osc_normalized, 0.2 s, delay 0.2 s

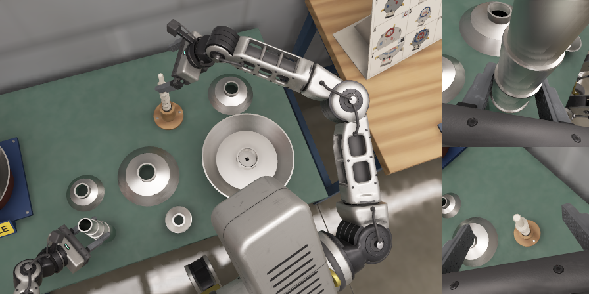R 633 -37 1057, 43 48 -77, 75 -66 0, 110. L 392 311 837, 22 -81 -55, -96 -26 0, 48. Base. Camera 167 120 1937, 24 -19 -95, -48 -87 5

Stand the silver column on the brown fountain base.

[0.000, 0.000, 0.000, 0.000, 0.000, 0.000, -1.00, -0.001, 0.001, 0.218, 0.000, 0.000, 0.000, 0.32, 0.000, 0.000, 0.000]
